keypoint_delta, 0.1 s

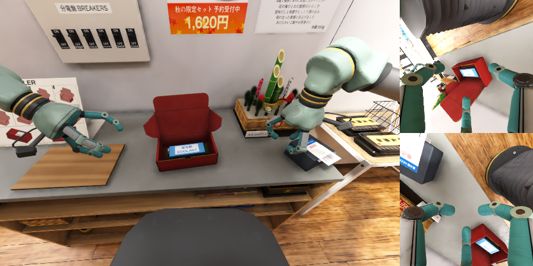R 272 326 314, -1 100 4, -90 1 -44, 46, tips 0 -31 133, 27 16 133, -27 16 133. L -264 286 274, 69 72 0, -71 68 -16, 92, tips 0 55 146, 47 -27 147, -47 -27 147. Base. Head 0 42. Camera 498, 0 67 74, 100 0 0

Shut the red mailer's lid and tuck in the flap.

R496498498506500503498500498t500500500i500500499m500500500 L497501498503496501496502500t500500500i500500500m500500500 B507471490
